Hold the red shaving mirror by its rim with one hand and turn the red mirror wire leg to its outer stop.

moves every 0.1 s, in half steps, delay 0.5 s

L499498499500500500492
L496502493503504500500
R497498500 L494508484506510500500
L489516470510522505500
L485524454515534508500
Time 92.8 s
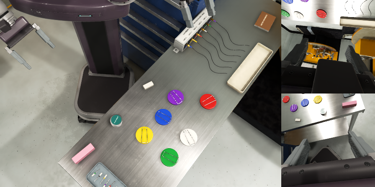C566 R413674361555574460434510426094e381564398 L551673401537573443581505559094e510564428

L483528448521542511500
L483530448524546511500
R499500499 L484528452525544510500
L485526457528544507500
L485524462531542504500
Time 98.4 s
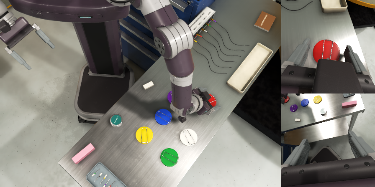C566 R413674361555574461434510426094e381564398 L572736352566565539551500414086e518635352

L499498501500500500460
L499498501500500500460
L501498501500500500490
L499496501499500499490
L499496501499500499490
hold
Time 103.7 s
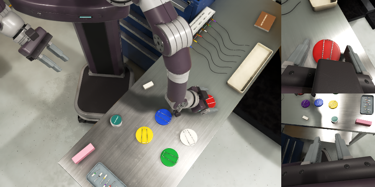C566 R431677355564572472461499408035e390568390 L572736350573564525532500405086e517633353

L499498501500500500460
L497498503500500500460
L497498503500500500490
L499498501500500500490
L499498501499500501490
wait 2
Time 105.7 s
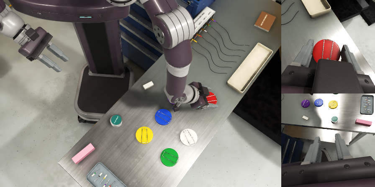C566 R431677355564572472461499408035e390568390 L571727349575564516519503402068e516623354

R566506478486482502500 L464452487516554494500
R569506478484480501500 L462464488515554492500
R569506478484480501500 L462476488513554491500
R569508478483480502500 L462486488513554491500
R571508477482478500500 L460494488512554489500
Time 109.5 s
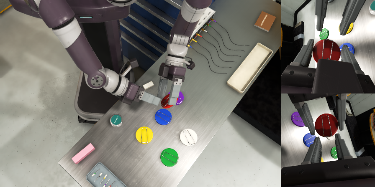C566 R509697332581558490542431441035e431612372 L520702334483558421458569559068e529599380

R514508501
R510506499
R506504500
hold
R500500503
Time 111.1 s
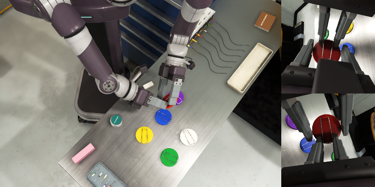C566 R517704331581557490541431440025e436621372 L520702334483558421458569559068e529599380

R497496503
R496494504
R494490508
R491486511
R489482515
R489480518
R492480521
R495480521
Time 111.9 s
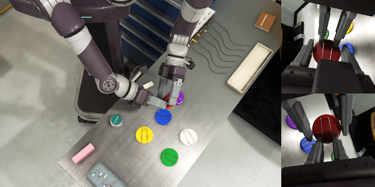C566 R517703331581558490541431440025e436620372 L520702334483558421458569559068e529599380

R496480522
R497480524
R500482524
R502484523
R503486519
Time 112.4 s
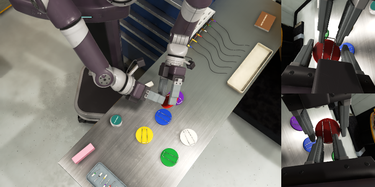C566 R514699335581558489541431440025e434615374 L520702334483558420458569559068e529599380

R503488516
R502492514
R502492511
R502494509
R501494507
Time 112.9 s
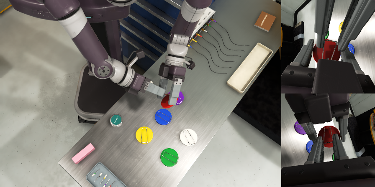C566 R514694340581558490541431440025e434609377 L520702334483558420458569559068e529599380

hold
hold
hold
R498496504500500497512
hold
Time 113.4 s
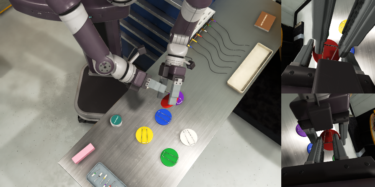C566 R515693342581558490541431440025e434607379 L520702334483558420458569559068e529599380

hold
hold
R491494502
R479486503
R464476505 L500496503500496500500
R453466507 L503496503500488503500
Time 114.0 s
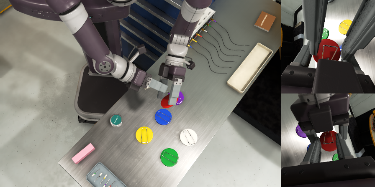C566 R515693342582557490541431440037e434607379 L520702334483558420458569559068e529599380

R446460511 L508498503501478507500
R443458511 L515498502502464509500
R444460510 L524498505502454511500
R449464509 L531498507502448514500
R457468509 L536498508502448514500
R466474507 L538498509501448513500
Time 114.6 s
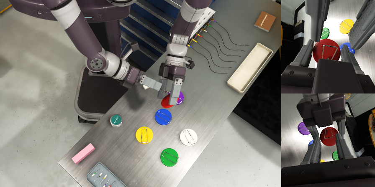C566 R509688343582557490540431440037e430601380 L520702334485558420455568558068e529599380

R474482504 L539498511498448513500
R481488503 L539498511498446513500
R490492504 L539498511498446513500
L539496511495446512500e477496472
L539496513494446514500
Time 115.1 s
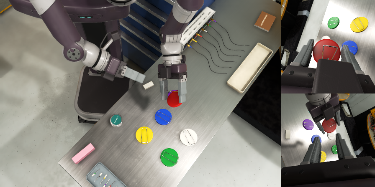C566 R495678345582557489540431440037e420590382 L528702335511560420428560534068e525599377

L538498512492446512500
L536498513494446511500
R497496503 L535498515494446511500
L535496515491446511500
L536498516490446509500
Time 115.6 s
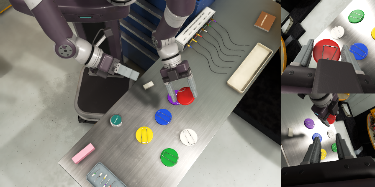C566 R491676345582557490541431440037e418586383 L539702338541561432413550493068e519598372

L536498513490448509500
L535498515488448508500
L533500516488446508500
L532504514488446508500
L532514514487446506500
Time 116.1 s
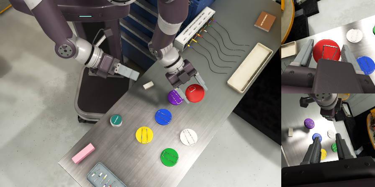C566 R491676345582557490541431440037e418586383 L549703341562563454423538448068e513597366

L532524514487446504500
L530536516487446504500
L529546514486446502500
L526554514486446502500
L522560512486448499500
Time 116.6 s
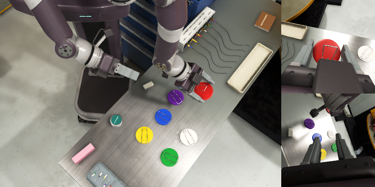C566 R491676345582557490541431440037e418586383 L560704345574565481455526414068e511597362

L516562512486448499500
L512562511486448499500
L508558509487454498500
L504550507489464497500
L500538506493476498500
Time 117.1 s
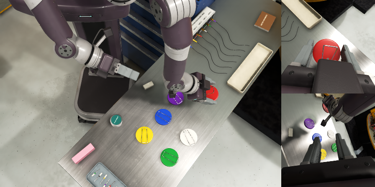C566 R491676345582557490541431440037e418586383 L568715348574566511503513401068e514609356

L498528504
L500518503497498500500
L499508501
hold
hold
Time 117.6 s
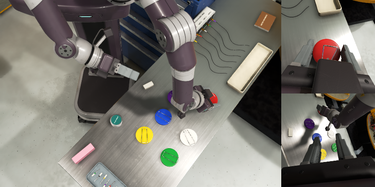C566 R491676345582557490541431440037e418586383 L572731351565567536546502411068e518629353

hold
L499498501500500500517
hold
hold
hold
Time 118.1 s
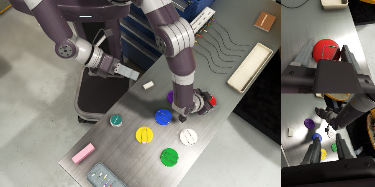C566 R491676345582557490541431440037e418586383 L572736351563568537551500414068e518634353

L494490500
L489480497
L475464490
L460446482
L450434475
L443430470
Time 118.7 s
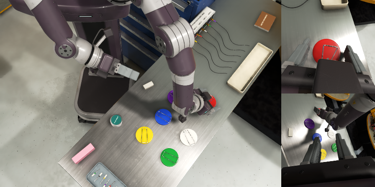C566 R491676345582557490541431440037e418586383 L572736351563568537551500414085e518634353

L442432472
L447440475
L459454481
L472470487
L485482495
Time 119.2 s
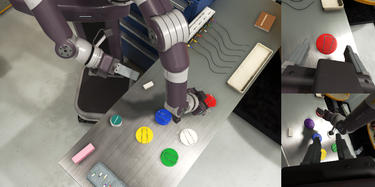C566 R491676345582557490541431440037e418586383 L563724346564568537550500413085e513623350

hold
hold
hold
hold
hold
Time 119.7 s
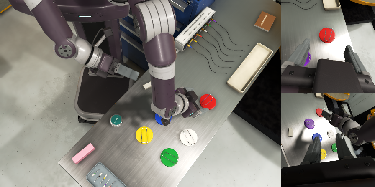C566 R491676345582557490541431440037e418586383 L553712340564568537550500414085e503611348

hold
hold
hold
hold
hold
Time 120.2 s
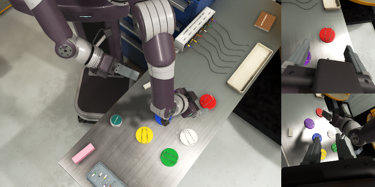C566 R491676345582557490541431440037e418586383 L552711340563568537551500414085e503611348

hold
hold
hold
hold
hold
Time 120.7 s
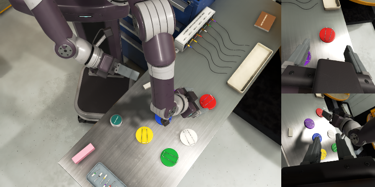C566 R491676345582557490541431440037e418586383 L552711340563568537551500414085e503611348

done
